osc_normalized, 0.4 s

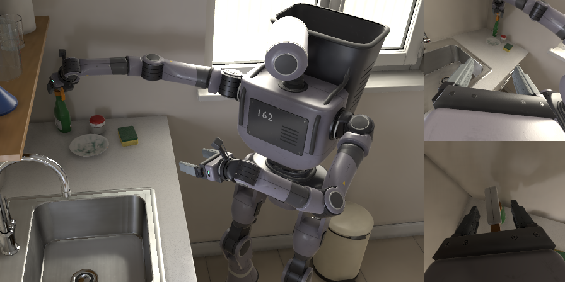R 373 -826 203, -22 -67 -71, -95 32 -1, 70. L 484 -92 265, -14 -94 -31, -99 14 1, 86. Camera 1505 645 1229, -68 -45 -58, -58 81 4

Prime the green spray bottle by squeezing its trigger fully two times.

[0.059, 0.166, 0.174, 0.024, 0.007, 0.033, -0.47, 0.000, 0.000, 0.000, 0.000, 0.000, 0.000, -0.83]
